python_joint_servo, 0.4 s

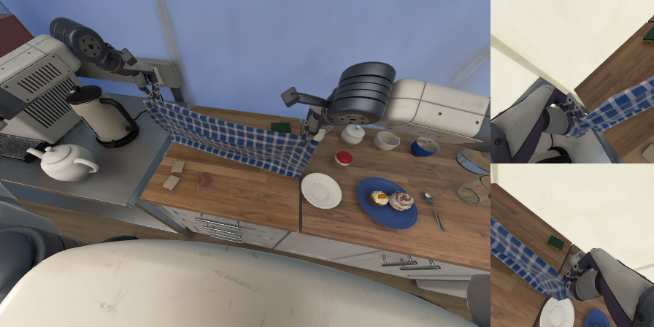R joints 92 42 -82 128 -120 95 -96, 478 -109 247, 0 -1 -100, 100 -2 0, 0, tips 16 37 124, 24 47 125, 6 47 125, -11 43 56, -22 41 51. L joints 86 74 -77 94 83 -64 12, 585 427 245, -1 0 -100, -99 16 1, 0, tips 15 -41 124, 26 -50 125, 6 -51 125, -10 -43 56, -22 -42 51. Torso joints 760. Base. Camera 120 13 590, 56 10 -83, 17 -98 0
right.servo_j([1.602, 0.729, -1.423, 2.240, -2.099, 1.650, -1.671])
right.gripper.move(0.000)
right.move_thumb(0.016, 0.037, 0.124)
right.move_index(0.024, 0.047, 0.125)
right.move_middle(0.006, 0.047, 0.125)
right.move_ring(-0.011, 0.043, 0.056)
right.move_little(-0.022, 0.041, 0.051)
left.servo_j([1.506, 1.294, -1.343, 1.643, 1.441, -1.110, 0.201])
left.gripper.move(0.000)
left.move_thumb(0.015, -0.041, 0.124)
left.move_index(0.026, -0.050, 0.125)
left.move_middle(0.006, -0.051, 0.125)
left.move_ring(-0.010, -0.043, 0.056)
left.move_little(-0.022, -0.042, 0.051)
torso.move(0.760)
base.move(0.000, 0.000, 0.000)

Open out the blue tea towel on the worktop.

right.servo_j([1.706, 0.726, -1.357, 2.377, -1.930, 1.761, -1.553])
right.move_thumb(0.019, 0.070, 0.108)
right.move_index(0.018, 0.033, 0.118)
right.move_middle(0.004, 0.033, 0.117)
right.move_ring(-0.010, 0.043, 0.056)
left.servo_j([1.555, 1.422, -1.291, 1.805, 1.490, -1.211, 0.232])
left.move_thumb(0.019, -0.071, 0.108)
left.move_index(0.020, -0.038, 0.118)
left.move_middle(0.005, -0.037, 0.116)
left.move_little(-0.021, -0.042, 0.051)
torso.move(0.759)
